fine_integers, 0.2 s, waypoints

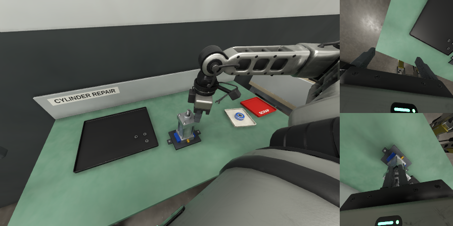R 299 -293 159, 0 0 -100, -71 70 0, 12. L 395 257 253, 0 0 -100, 0 -100 0, 110. Base. Head -33 45. Camera 108 -44 477, 59 -39 -71, -54 -84 0
29919,-29318,15910,-12153,28944,64,1194,39495,25703,25268,31410,9,2,11000,0,0,0,-5753,7838

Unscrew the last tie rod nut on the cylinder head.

30142,-29522,15910,-18834,25102,14,0,39508,25597,25252,31413,10,3,11000,-4,-4,0,-5735,7837
